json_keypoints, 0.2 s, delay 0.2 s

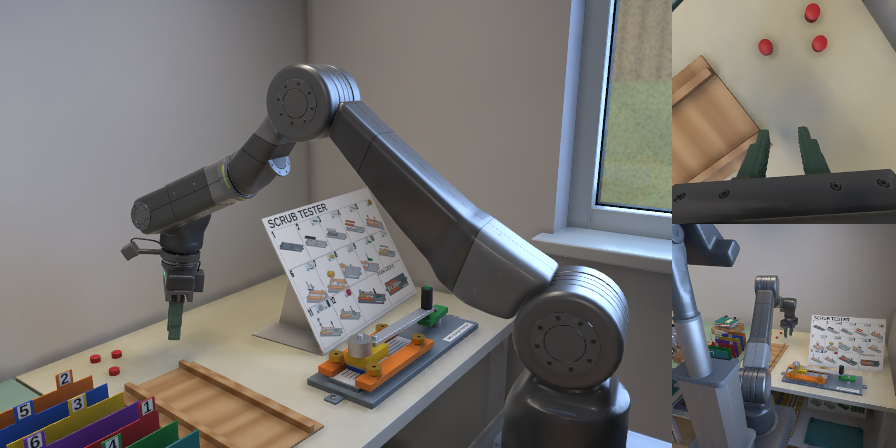R 743 66 64, 9 12 -99, 82 -57 1, 31. Base. Camera -115 690 508, 59 -77 -24, -80 -61 -1
{"arm": {"points": [731.3, 51.3, 183.1, 721.7, 80.2, 64.2, 763.5, 51.1, 64.7]}, "base": [0.0, 0.0, 0.000]}

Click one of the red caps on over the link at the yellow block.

{"arm": {"points": [811.8, 92.1, 163.0, 805.7, 126.2, 45.3, 847.1, 96.4, 45.6]}, "base": [0.1, 0.1, 0.000]}
